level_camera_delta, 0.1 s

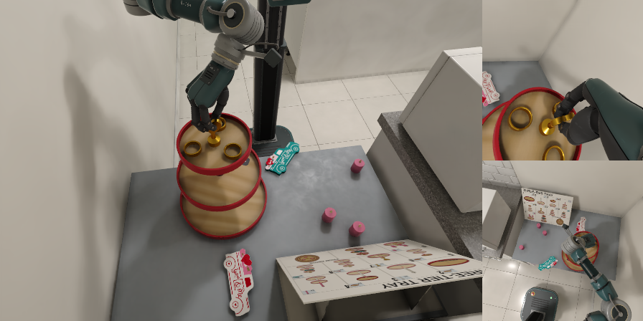R -78 439 415, -5 100 -7, -70 -9 -70, 2, tips 6 38 122, 21 49 122, 8 60 126, -10 43 56, -22 42 51. Base. Camera 1579, -2 81 58, 100 3 0

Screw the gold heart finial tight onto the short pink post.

R501503501502501500498t500499500i501500500m501500500r500500500l500500500 B500500500
